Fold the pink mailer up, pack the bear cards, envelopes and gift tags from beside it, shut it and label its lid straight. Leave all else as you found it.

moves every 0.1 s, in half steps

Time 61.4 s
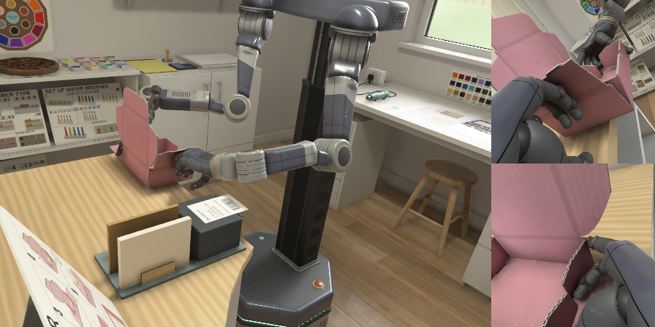C525 R435635534554558438425499434096t513473616i523632609m504561623r491533567l480534563e503610590 L474628488458586531569552449037t515479624i524427625m506429625r490460566l478461560e569608504

Rt501500500i501500499m501512504 Lm500499500
Rt501501501i501502498m501513504l501499500
Ri500501499m500513504
Lm501498500
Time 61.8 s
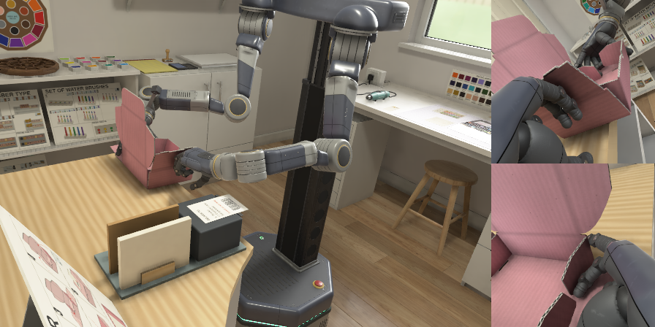C525 R436635535554558439426499433096t514476618i524634607m505564623r491533567l481534563e503610590 L474628488458586531569552449037t515479624i524427625m506428625r490460566l478461560e569608504

hold
hold
Lm500499501
hold
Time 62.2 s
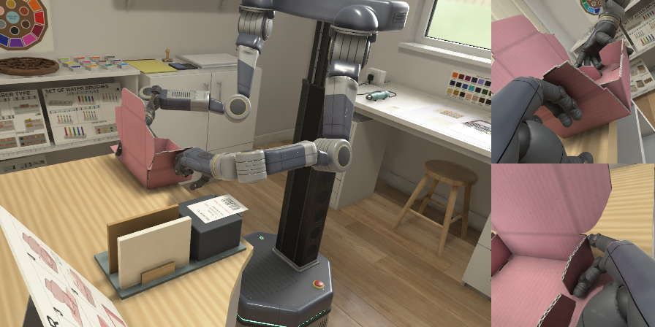C525 R436635535554558439426499433096t514476618i524634607m505564623r491533567l481534563e503610590 L474628488458586531569552449038t515479624i524427625m507426626r490460566l478461560e569608504

hold
hold
Ri499494505m499501503 L499500501500502500500
Rt501500500i499490507m498499502l501501499 L486504500499514499500
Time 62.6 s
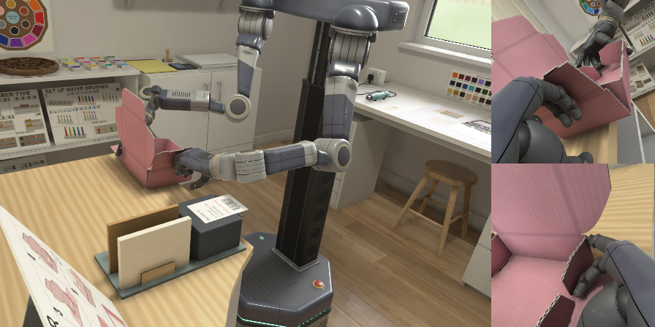C525 R436635534554558439425499433096t514475618i523632608m505563624r491532567l481533562e503610590 L473628488459586531568552448038t515479624i524427625m507426626r490460566l478461560e569608504

Ri499488508m497498502l502501499 L473506499497524497500m499500499
Rt502501501i499488508m497500503 L473508507497524497500
Rt502501501i500492506m497503503 L479510516499520499500
Ri501496504m498508504l501500501 L486510517500516500500
